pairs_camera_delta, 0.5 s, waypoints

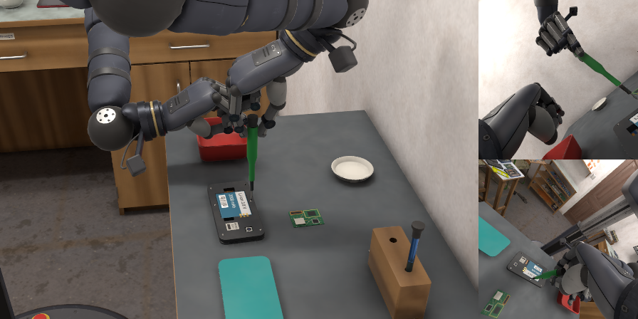R 19 -44 908, -5 75 66, -99 6 -14, 3, tips 16 34 124, 16 59 125, 6 45 63, -10 43 56, -22 42 50. L 11 -63 1042, 84 26 48, -51 71 50, 0, tips 21 -44 80, 18 -48 125, 6 -43 74, -10 -40 67, -22 -39 60. Base. Camera 1489, -1 -83 -56

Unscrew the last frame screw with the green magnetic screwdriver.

R: position x=-1 y=-1 z=-1 rotation rx=+0.7 ry=+38.7 rz=+25.5 grip=-3 thumb thumb_x=+1 thumb_y=+18 thumb_z=-7 index index_x=+3 index_y=-17 index_z=-7 middle middle_x=+0 middle_y=+0 middle_z=+0 ring ring_x=+0 ring_y=-1 ring_z=+0 little little_x=+0 little_y=+0 little_z=+0 | L: position x=+0 y=+0 z=+0 thumb thumb_x=+0 thumb_y=+0 thumb_z=-1 index index_x=+0 index_y=+0 index_z=+0 middle middle_x=+0 middle_y=+0 middle_z=+0 ring ring_x=+0 ring_y=+0 ring_z=+0 little little_x=+0 little_y=+0 little_z=+0 | base forward=+0 left=+0 turn_left=+0.0
